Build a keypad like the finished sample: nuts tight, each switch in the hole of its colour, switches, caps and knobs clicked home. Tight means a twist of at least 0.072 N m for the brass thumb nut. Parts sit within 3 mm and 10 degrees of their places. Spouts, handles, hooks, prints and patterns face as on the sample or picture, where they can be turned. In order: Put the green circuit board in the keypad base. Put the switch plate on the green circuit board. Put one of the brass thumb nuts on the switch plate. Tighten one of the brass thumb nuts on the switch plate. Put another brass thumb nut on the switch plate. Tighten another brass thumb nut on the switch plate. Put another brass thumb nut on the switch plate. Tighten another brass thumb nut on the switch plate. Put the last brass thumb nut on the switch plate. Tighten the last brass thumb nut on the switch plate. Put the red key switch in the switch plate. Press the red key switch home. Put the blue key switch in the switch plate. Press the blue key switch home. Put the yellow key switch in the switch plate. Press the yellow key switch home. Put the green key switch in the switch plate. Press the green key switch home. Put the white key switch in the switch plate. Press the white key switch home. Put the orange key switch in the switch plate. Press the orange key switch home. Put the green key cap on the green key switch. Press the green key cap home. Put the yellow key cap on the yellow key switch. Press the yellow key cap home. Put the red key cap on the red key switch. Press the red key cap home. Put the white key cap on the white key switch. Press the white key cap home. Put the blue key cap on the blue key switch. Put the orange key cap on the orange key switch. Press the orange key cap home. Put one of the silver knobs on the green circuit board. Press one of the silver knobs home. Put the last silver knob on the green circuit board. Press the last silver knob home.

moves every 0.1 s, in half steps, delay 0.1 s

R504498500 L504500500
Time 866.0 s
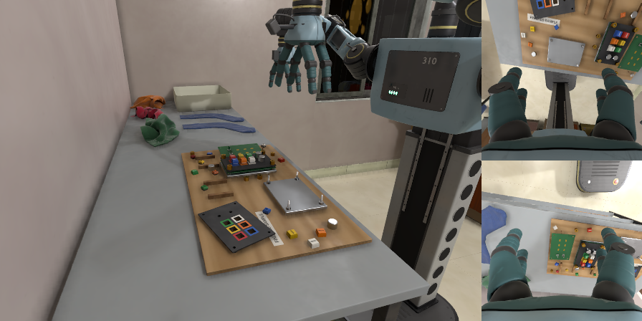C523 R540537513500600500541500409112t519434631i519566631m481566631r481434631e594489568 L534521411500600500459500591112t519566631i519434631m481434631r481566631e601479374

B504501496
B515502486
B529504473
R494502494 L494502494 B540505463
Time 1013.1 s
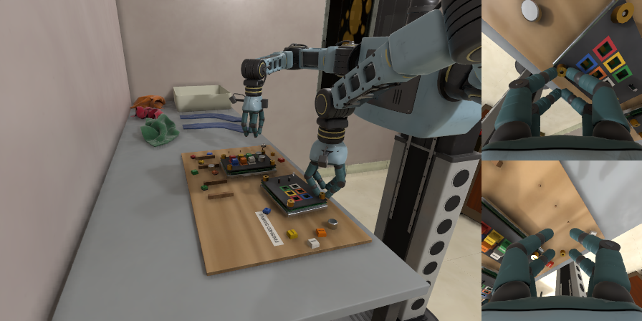C523 R512576498500600500539500592022t518481631i519519631m481519631r481481631e558515559 L555586406503600504421500561009t519513631i519487631m481494630r481505630e576492342

L516500479500644500500e507508489
L510500477500644498500e505508490
L506500475500644498500e505506492
L500500476500644500500e505506492
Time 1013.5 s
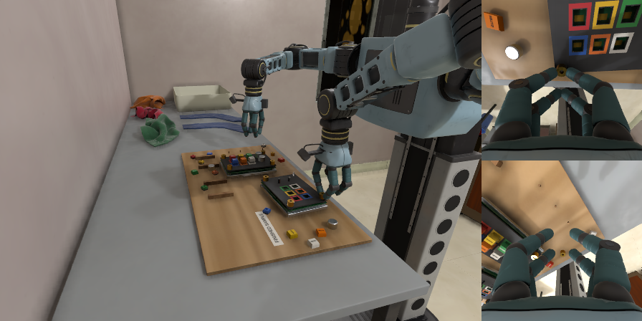C523 R512576498500600500539500592022t518481631i519519631m481519631r481481631e558515559 L557586403506600500491500600009t519513631i519487631m481494630r481505630e578493340

L496500476500644500500e506504494
L492500477500644500500e504506496
L488500479498642500500e504502496
L485500483500642500500e502502498
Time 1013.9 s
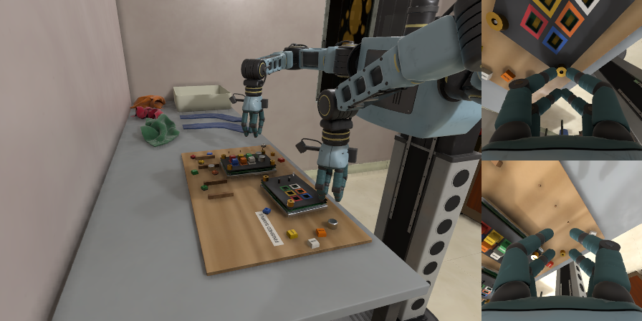C523 R512576498500600500539500592022t518481631i519519631m481519631r481481631e558515559 L555586399504600496567500574009t519513631i519487631m481494630r481505630e579494339

L481500487500644500500
R502498498 L479500491500644500500
L478500498498644500500
L478500504498644500500e494502504
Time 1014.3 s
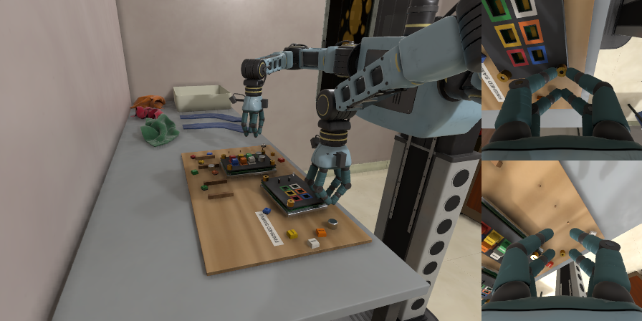C523 R512576498500600500539500592022t518481631i519519631m481519631r481481631e558515559 L552586397500600494600500502009t519513631i519487631m481494630r481505630e579494339

L480498507498642500500e494500504
L485498509500630500500e495498508
L489500511500610500500
L495500508500574500500
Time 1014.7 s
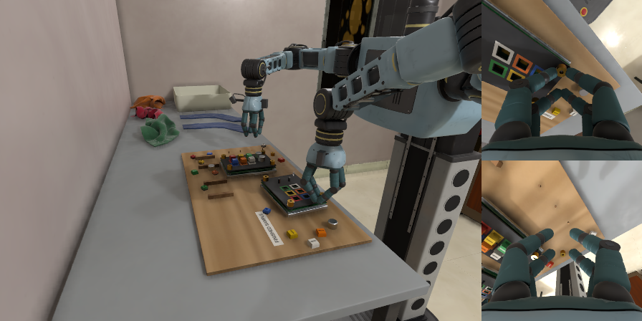C523 R511576498500600500539500592022t518481631i519519631m481519631r481481631e558515559 L548586399496600495572500431009t519513631i519487631m481494630r481505630e578494339

L498500504500540500500t500492497i500515493
hold
hold
hold
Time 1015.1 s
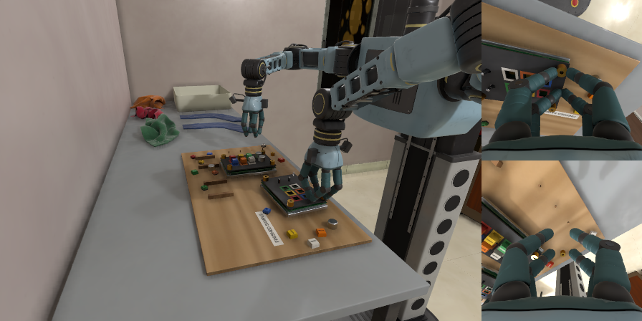C523 R511576498500600500539500592022t518481631i519519631m481519631r481481631e558515559 L547586400495600497553500415009t519513631i519487631m481494630r481505630e578494340

hold
L502498498500498500500t500496499i500507498m500505498r500494498
L504498498500492500500t500501500i500500501m500499500r500499500
L508498493500460500500t500502500i500498500m500498500r500502500
L511498489500422500500t500504500i500496500m500496500r500504500
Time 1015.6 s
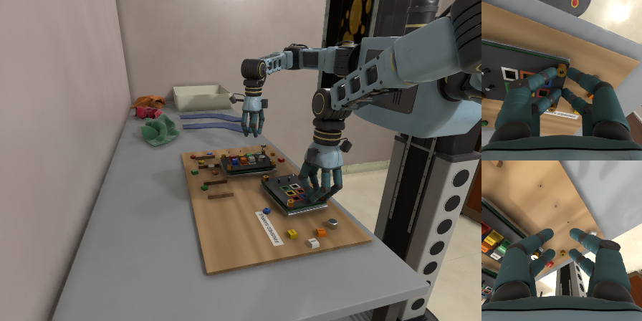C523 R511576498500600500539500592022t518481631i519519631m481519631r481481631e558515559 L548585399495600496559500419013t519514631i519485632m481492630r481506631e578494340

L515500487500386500500t500506500i500494499m500491500r500512500
L519500489500366500500t500504500i500494499m500491500e502498498
L523500492500356502500i500498500m500493501e502496500
L526498496500352500500m500496501r500504500e502494502
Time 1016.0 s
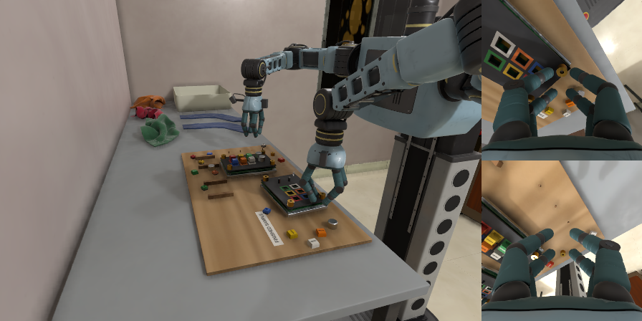C523 R511576498500600500539500592022t518481631i519519631m481519631r481481631e558515559 L550586397499600494597500476023t519519631i519480631m481484631r481517631e578494339

L526500500500352500500r500502500
L524500504500352500500i500501500
L523500510500352500500m500499500r500501500
L519500515500352500500e496498504
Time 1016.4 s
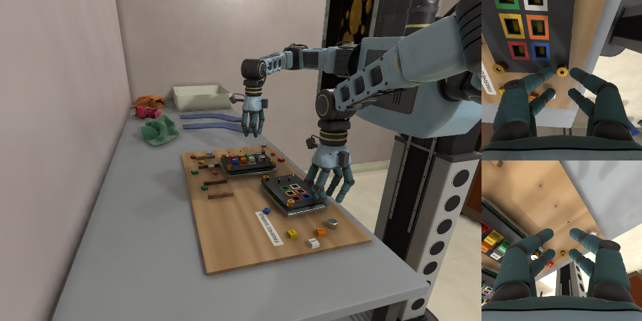C523 R511576498500600500539500592022t518481631i519519631m481519631r481481631e557515559 L554586398503600495582500557022t519519631i519481631m481482631r481519631e579494339

L515500519500352500500e494494506
L512500521500352500500e493494511
L508498522500352500500e495496508
L504498522500350500500e495496508
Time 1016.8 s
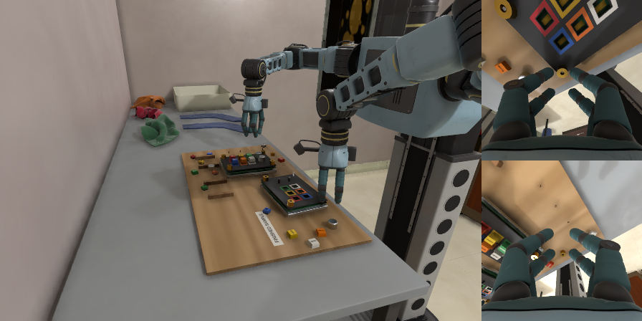C523 R511576498500600500539500592022t518481631i519519631m481519631r481481631e557515559 L556586402506600499512500599022t519519631i519481631m481481631r481519631e578493340

L498500522500350502500e494496506
L493500521500350502500e493494511
L487500517500352500500e493492511
L485500513500352500500
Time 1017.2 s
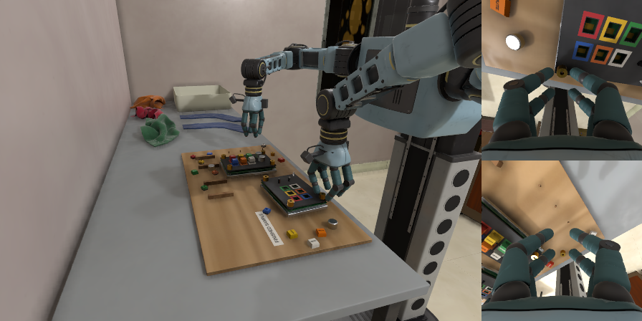C523 R511576498500600500539500592022t518481631i519519631m481519631r481481631e557515559 L555586405504600504433500574022t519519631i519481631m481481631r481519631e577492341

L483500511500352500500
L480500507500352500500
L480498501500352502500e499488508
L480498495500352502500e499484510
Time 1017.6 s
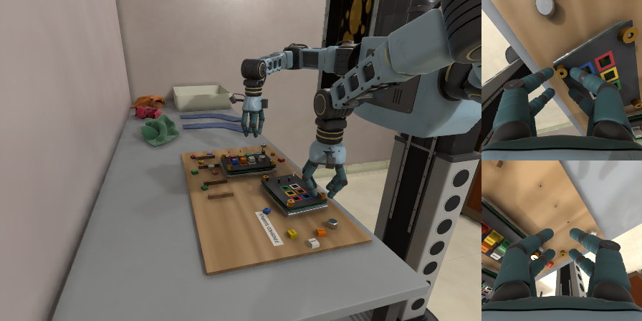C523 R511576498500600500539500592022t518481631i519519631m481519631r481481631e557515559 L551586407500600505400500499022t519519631i519481631m481481631r481519631e576491343

L481498491500350502500e501482510
L483500487500350500500e499484510
L487502483502350500500e501486508
L489500481502354502500
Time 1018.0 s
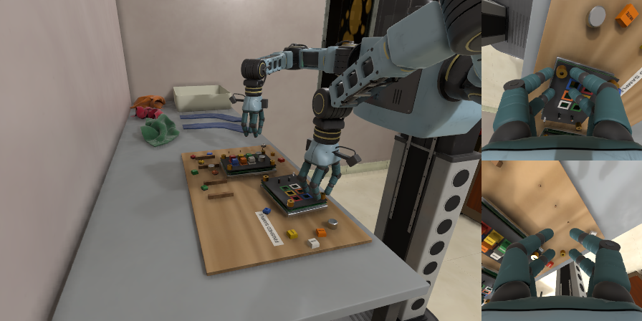C523 R511576498500600500539500592022t518481631i519519631m481519631r481481631e557515559 L548586405496600504435500424022t519519631i519481631m481481631r481519631e576488345

L495500480500366502500
L499500482500386500500
L501500488500424500500
L501500492500460500500
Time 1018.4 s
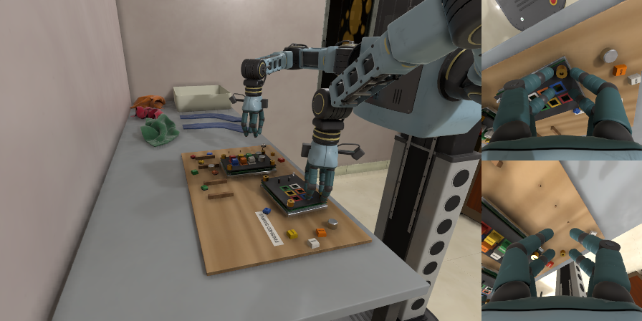C523 R511576498500600500539500592022t518481631i519519631m481519631r481481631e558515559 L547586402494600500497500400022t519519631i519481631m481481631r481519631e576487345

hold
L502500498500496500500
hold
hold
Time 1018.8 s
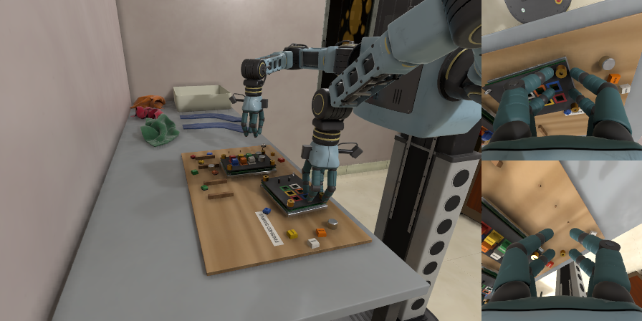C523 R511576498500600500539500592022t518481631i519519631m481519631r481481631e558515559 L547586402494600500504500400022t519519631i519481631m481481631r481519631e576487345

Lt500495500i500505500m500505500r500495500
hold
Lt500495500i500505500m500505500r500495500
Lt500495500i500505500m500505500r500495500
Lt500497500i500501500m500505500r500495500
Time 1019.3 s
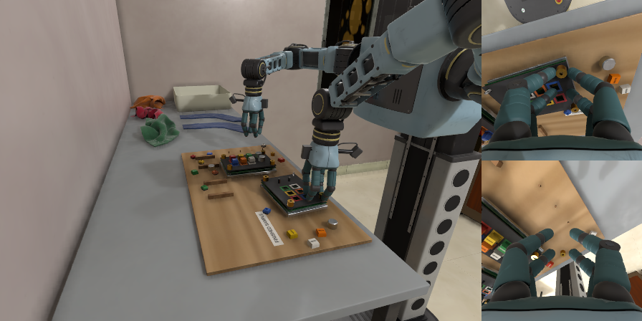C523 R511576498500600500539500592022t518481631i519519631m481519631r481481631e557515559 L547586402494600500504500400013t519514631i519485631m481486631r481514631e576487345

Lt500501500m500505500r500495500
Li500500499m500505500r500495500
Lm500505500r500495500
Lm500505500r500495500
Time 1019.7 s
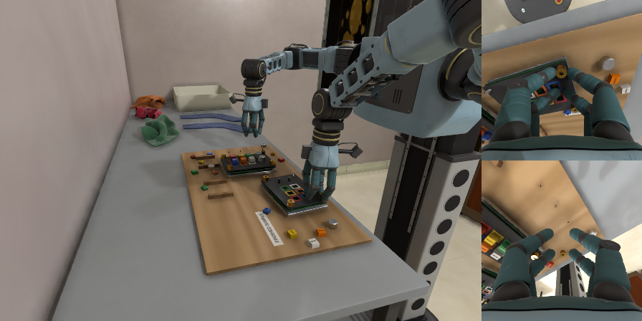C523 R511576498500600500539500592022t518481631i519519631m481519631r481481631e557515559 L547586402494600500504500400014t519515631i519484631m481492631r481509631e576487345

Lt500496499i500505498m500503498r500497498
Lt500493498i500510497m500508496r500493496
Lt500491496i500515494m500512493r500488493
Li500514495r500489494
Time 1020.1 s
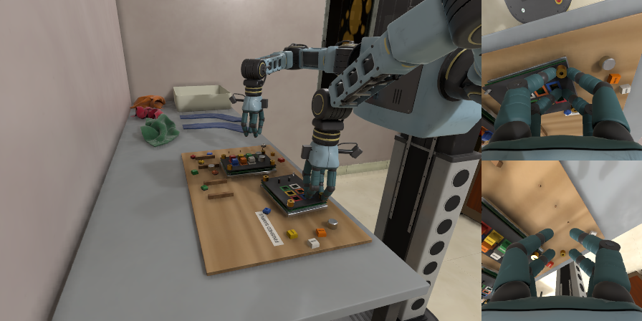C523 R511576498500600500539500592022t518481631i519519631m481519631r481481631e557515559 L547586402494600500504500400011t519513631i519486631m481494630r481506630e576487345

L502498500500502500500t500492497r500489495
L502498504500524500500
L503498510500560500500
L505498514500598500500e498506498
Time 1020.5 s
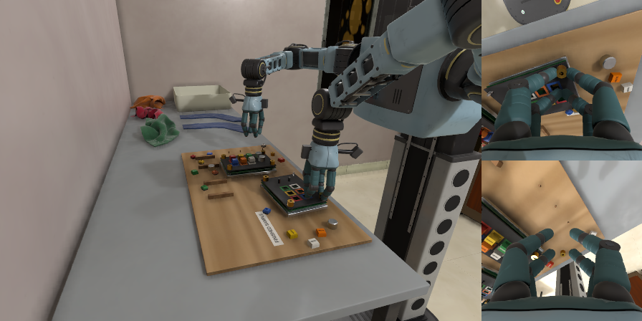C523 R511576498500600500539500592022t518481631i519519631m481519631r481481631e557515559 L547586403494600500492500400010t519513631i519487631m481495630r481506630e576487345

L509498517500626500500e498508498
L513498519500640500500e498510496
L517498517500648500500e498514496
L521498514500650500500e499516492
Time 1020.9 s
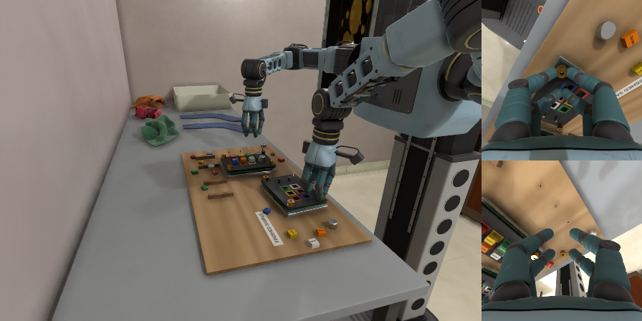C523 R511576498500600500539500592022t518481631i519519631m481519631r481481631e558515559 L548586406496600504426500433010t519513631i519487631m481495630r481506630e576489345

L523498510500650500500e499516490
L524498504500650500500e501514490
L526500500500650500500e501516490
L526498494500650500500e503512492
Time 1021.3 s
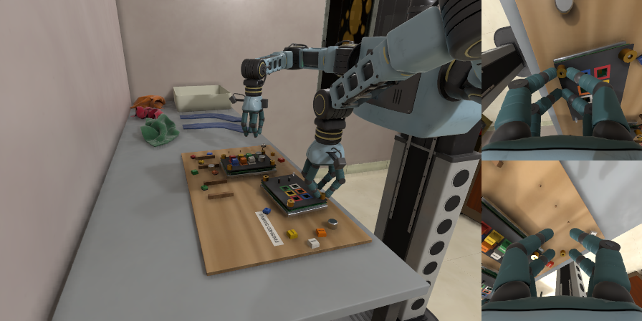C523 R511576498500600500539500592022t518481631i519519631m481519631r481481631e558515559 L552586407501600506401500512010t519513631i519487631m481495630r481506630e576491343

L523498490500650500500e505512490
L521498486500650500500e505510490
L519498483500650500500e505510490
L514498479500650500500e505508492
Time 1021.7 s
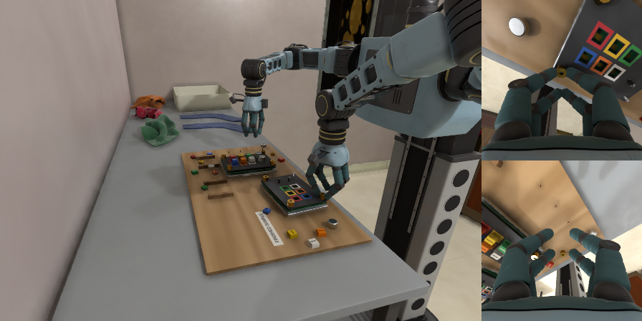C523 R511576498500600500539500592022t518481631i519519631m481519631r481481631e558515559 L555586405505600503444500583010t519513631i519486631m481495630r481506630e577493341

L510498477500652500500e505506492
L504498476500652500500e506504494
L500498476500650500500
L494498478498650500500
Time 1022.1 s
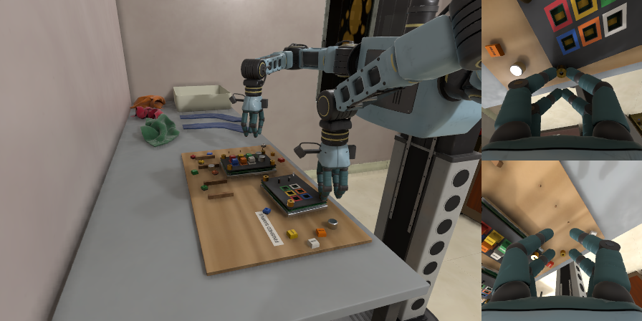C523 R511576498500600500539500592022t518481631i519519631m481519631r481481631e558515559 L556586401506600499527500596010t519513631i519486631m481495630r481506630e578494340

L491498481498650500500
L487498483500650500500e502502498
L483498487500650500500e502500498
L481498491500650500500e500498500
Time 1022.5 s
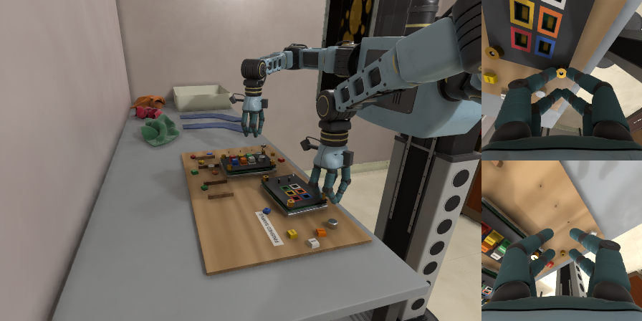C523 R511576498500600500539500592022t518481631i519519631m481519631r481481631e558515559 L554586398503600494590500543010t519512631i519486631m481495630r481506630e578494339

L480498495500650500500e498500502
L478498500500650500500e498500502
L480498505500650500500
L483498509500644500500
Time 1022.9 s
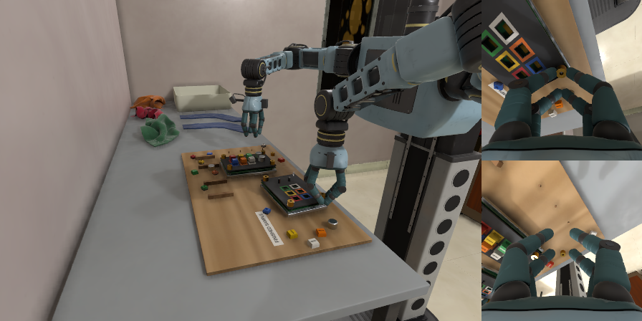C523 R511576498500600500539500592022t518481631i519519631m481519631r481481631e558515559 L550586398498600494591500460010t519513631i519486631m481495630r481506630e578494339

L487498513500630500500
L491498511500598500500
L496498506500558500500
L500498502500526500500
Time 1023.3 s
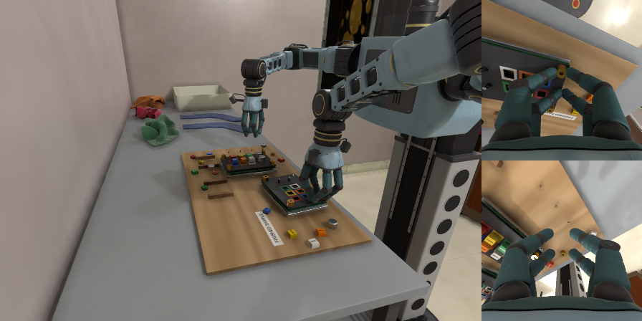C523 R511576498500600500539500592022t518481631i519519631m481519631r481481631e558515559 L548586400495600497551500414010t519513631i519486631m481495630r481506630e577495340

hold
Li501514494
hold
Lt500494498i500511496m500508496r500492496
L504498500500498500500t500498500i500504499m500503499r500497499
L504498498500492500500t500501500i500499500m500499500r500501500
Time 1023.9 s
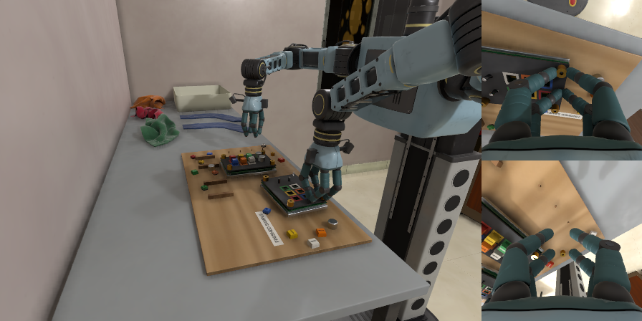C523 R511576498500600500539500592022t518481631i519519631m481519631r481481631e558515559 L548586400495600497548500412011t519513631i519486631m481494630r481506630e577495340

L506498494500460500500t500503500i500497500m500497500r500503500e500494502
L509498489500422500500t500505500i500495500m500495500r500505500
L515498487500386500500t500507499i500493499m500489500r500510500
L519498489500366502500t500503500i500496500r500510501e504496498
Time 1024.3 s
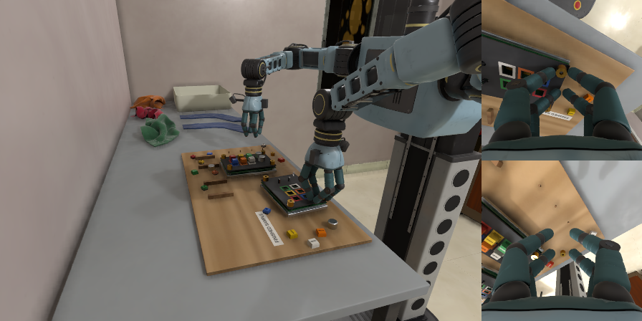C523 R511576498500600500539500592022t518481631i519519631m481519631r481481631e557515559 L549586399496600495576500435021t519518631i519481631m481489631r481512630e578495339

L523498490500356502500i500499500e504496500
L526498494500352502500i500502500m500496500e504496500
L526500500500350500500e502500498
L524500504500350500500i500501500r500501500
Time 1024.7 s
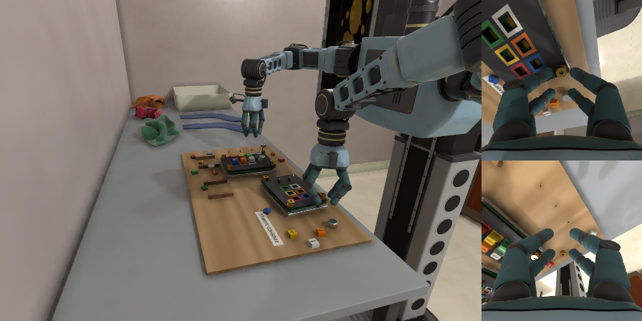C523 R511576498500600500539500592022t518481631i519519631m481519631r481481631e558515559 L552586398500600494599500512022t519519631i519481631m481481631r481518631e578494339

L523500510500350500500e498500500
L521500512500350500500e498498502
L517500517500350500500e496496504
L514500521500350500500e496496504
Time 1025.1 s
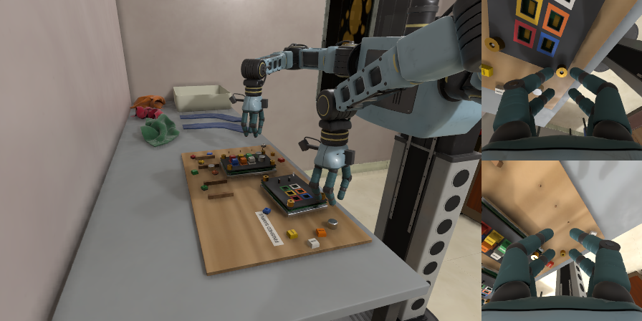C523 R511576498500600500539500592022t518481631i519519631m481519631r481481631e558515559 L556586400505600496556500583022t519519631i519481631m481481631r481519631e578494340

L508498522500350502500e495496508
L504498522500350502500e495498508
L498498522500350502500e494494506
L493500521502350500500e495494508
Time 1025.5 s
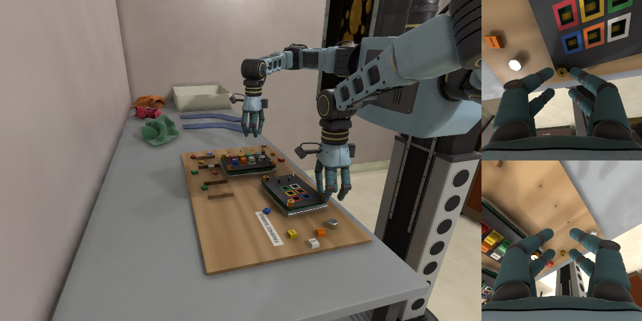C523 R511576498500600500539500592022t518481631i519519631m481519631r481481631e558515559 L556586403505600501473501596022t519519631i519481631m481481631r481519631e577493341

L487500519502350500500
L485500515502350500500
L483500511500352500500
L480500507500352500500e495488512
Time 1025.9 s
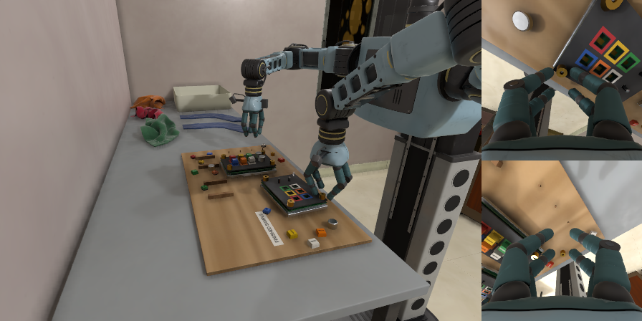C523 R511576498500600500539500592022t518481631i519519631m481519631r481481631e557515559 L554586407503600505410500543022t519519631i519481631m481481631r481519631e576492342

L480498501500350500500
L480498497500350502500
L479498491500350502500
L483500487500350500500e499486510
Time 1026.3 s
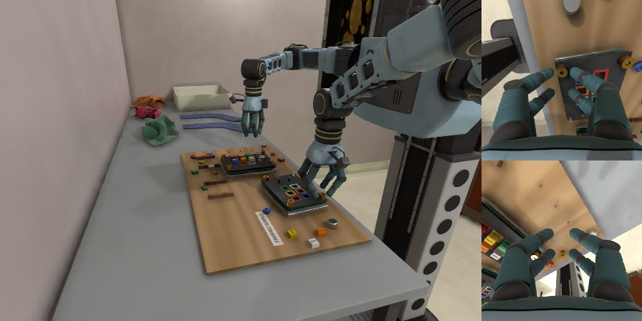C523 R511576498500600500539500592022t518481631i519519631m481519631r481481631e557515559 L550586407497600505408500460022t519519631i519481631m481481631r481519631e576490344

L485500483500350500500e499484510
L489500481500352500500e499484510
L493500480500364502500e501486508
L499500482500384502500e502488504
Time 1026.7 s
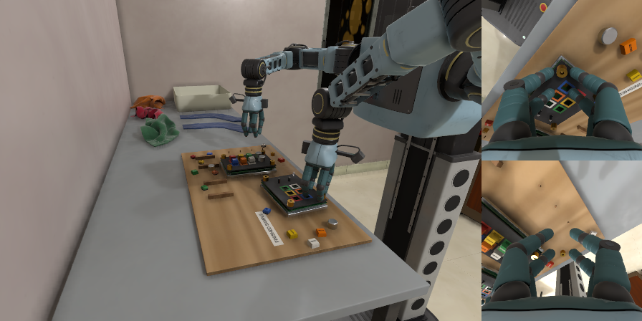C523 R511576498500600500539500592022t518481631i519519631m481519631r481481631e557515559 L547586404494600501468500405022t519519631i519481631m481481631r481519631e576487346

L501500488500422502500
hold
hold
hold
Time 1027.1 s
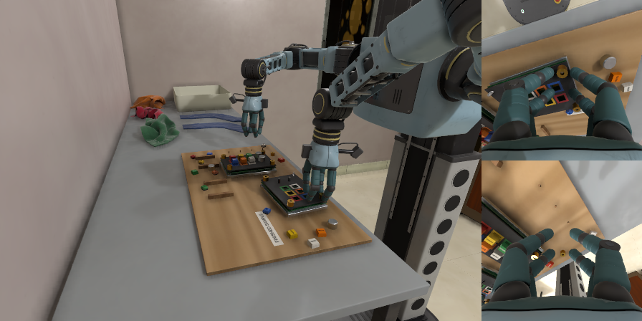C523 R511576498500600500539500592022t518481631i519519631m481519631r481481631e557515559 L547586402493600499502499400022t519519631i519481631m481481631r481519631e576486346

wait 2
Lt499495500i500505500m500504500r500495500
hold
Lt500495500i500505500m500504500r500495500
Lt500499500i500505500m500504500r500495500
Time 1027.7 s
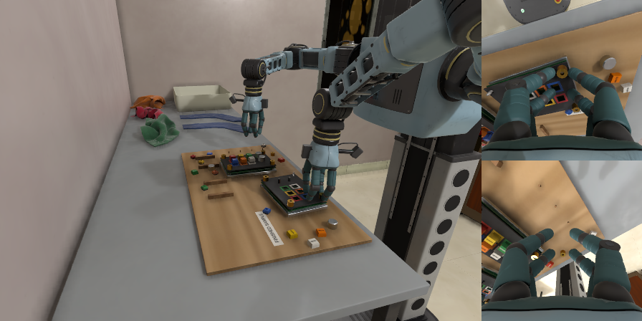C523 R511576498500600500539500592022t518481631i519519631m481519631r481481631e557515559 L547586402493600499502499400015t518515631i519485631m481484631r481515631e576486346

Li500502500m500504501r500495500
Li500500499m500504501r500495500
Lm500505501r500495500
Lm500506500r500495500
